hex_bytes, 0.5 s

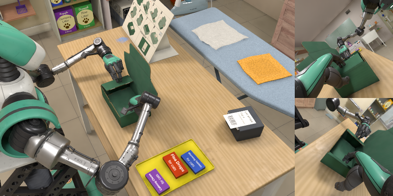R -73 981 859, 1 100 4, -47 -3 88, 74, tips 15 3 124, 24 91 125, 6 91 125, -10 40 66, -21 39 59. L -179 948 1061, 32 76 -57, -38 65 66, 39, tips 15 -27 124, 21 -81 125, 4 -81 125, -9 -34 64, -20 -35 58. Base. Camera 1026, -2 71 70, 100 3 0

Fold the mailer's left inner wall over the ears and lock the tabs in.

8008008008008008003C08008008008008008008008008008008008008008008008008DB9256C27FD7F9C3A80C7D27F980080D80380D81680F800800800800800800800800800
